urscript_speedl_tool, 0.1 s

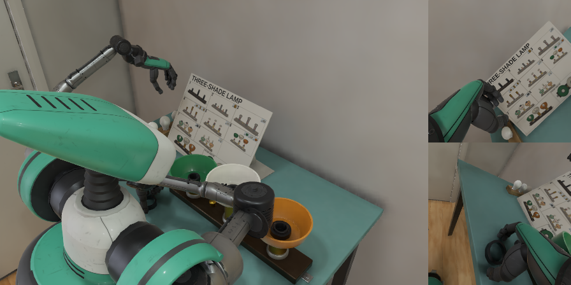R -228 805 833, 0 100 0, 0 0 100, 69, tips 15 5 124, 24 89 125, 7 89 125, -10 40 66, -21 39 59. L -180 551 1138, 12 99 8, -86 15 -49, 27, tips 15 -25 125, 21 -68 125, 4 -67 125, -13 -68 122, -27 -71 109. Base. Camera 823, -1 57 82, 100 1 0

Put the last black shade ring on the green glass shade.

speedl(in_tool([0.000, 0.000, 0.000, 0.00, 0.00, 0.00]), a=5) # right
rq_move(69) # right
set_thumb([0.000, 0.000, 0.000]) # right
set_index([0.000, 0.000, 0.000]) # right
set_middle([0.000, 0.000, 0.000]) # right
set_ring([0.000, 0.000, 0.000]) # right
set_little([0.000, 0.000, 0.000]) # right
speedl(in_tool([0.000, 0.000, 0.000, 0.00, 0.00, 0.00]), a=5) # left
rq_move(183) # left
set_thumb([0.000, 0.000, 0.000]) # left
set_index([0.000, 0.000, 0.000]) # left
set_middle([0.000, 0.000, 0.000]) # left
set_ring([0.000, 0.000, 0.000]) # left
set_little([0.000, 0.000, 0.000]) # left
set_base([0.000, 0.000, 0.00])
